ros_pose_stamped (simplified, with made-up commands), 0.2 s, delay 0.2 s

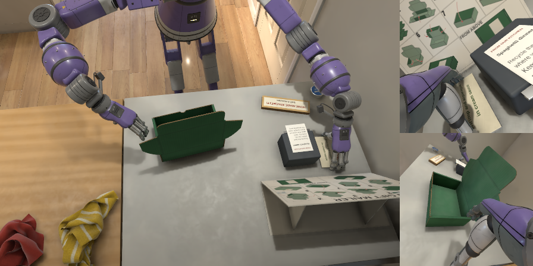R 430 -326 152, 0 -1 -100, 55 83 -1, 96, tips 15 -12 123, 21 106 124, 4 106 125, -12 107 121. L 647 387 8, 1 0 -100, -98 20 -1, 96, tips 16 24 116, 21 -116 119, 4 -116 120, -13 -116 116. Base. Camera 951 -199 1030, -44 11 -89, 24 97 -1
right_pose: {position: {x: 0.4299, y: -0.3255, z: 0.1521}, orientation: {x: -0.289, y: -0.957, z: 0.007, w: 0.001}}
right_gripper: {position: 0.0960}
right_thumb: {thumb_x: 0.0151, thumb_y: -0.0121, thumb_z: 0.1231}
right_index: {index_x: 0.0214, index_y: 0.1056, index_z: 0.1239}
right_middle: {middle_x: 0.0041, middle_y: 0.1062, middle_z: 0.1252}
right_ring: {ring_x: -0.0124, ring_y: 0.1069, ring_z: 0.1213}
left_pose: {position: {x: 0.6473, y: 0.3870, z: 0.0080}, orientation: {x: -0.634, y: 0.773, z: -0.002, w: 0.002}}
left_gripper: {position: 0.0960}
left_thumb: {thumb_x: 0.0157, thumb_y: 0.0244, thumb_z: 0.1165}
left_index: {index_x: 0.0211, index_y: -0.1159, index_z: 0.1186}
left_middle: {middle_x: 0.0038, middle_y: -0.1160, middle_z: 0.1195}
left_ring: {ring_x: -0.0128, ring_y: -0.1160, ring_z: 0.1162}
base: {forward: 0.0000, left: 0.0000, turn_left: 0.000}

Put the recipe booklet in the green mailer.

right_pose: {position: {x: 0.4303, y: -0.3254, z: 0.1521}, orientation: {x: -0.289, y: -0.957, z: 0.007, w: 0.001}}
right_thumb: {thumb_x: 0.0149, thumb_y: -0.0120, thumb_z: 0.1231}
right_index: {index_x: 0.0214, index_y: 0.1055, index_z: 0.1237}
right_middle: {middle_x: 0.0039, middle_y: 0.1058, middle_z: 0.1254}
right_ring: {ring_x: -0.0125, ring_y: 0.1064, ring_z: 0.1212}
left_pose: {position: {x: 0.6473, y: 0.3870, z: 0.0335}, orientation: {x: -0.635, y: 0.773, z: -0.001, w: 0.000}}
left_thumb: {thumb_x: 0.0141, thumb_y: 0.0125, thumb_z: 0.1201}
left_index: {index_x: 0.0212, index_y: -0.1016, index_z: 0.1246}
left_middle: {middle_x: 0.0039, middle_y: -0.1081, middle_z: 0.1226}
left_ring: {ring_x: -0.0127, ring_y: -0.1130, ring_z: 0.1174}
base: {forward: 0.0000, left: -0.0001, turn_left: 0.000}
